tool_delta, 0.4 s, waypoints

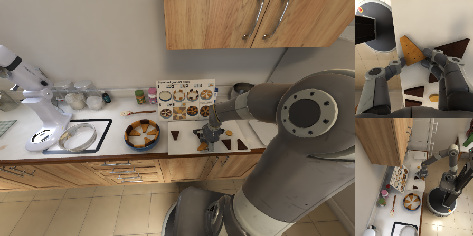R 187 658 387, 0 100 0, -1 0 100, 37, tips 0 -32 176, 30 29 178, 0 28 177, -30 111 167. Base. Head 11 47. Camera 695, 0 73 68, 100 0 0

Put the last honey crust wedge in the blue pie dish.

R537495501500500428497t500502500i500498500m500500500r500500500 B500500500 E500500
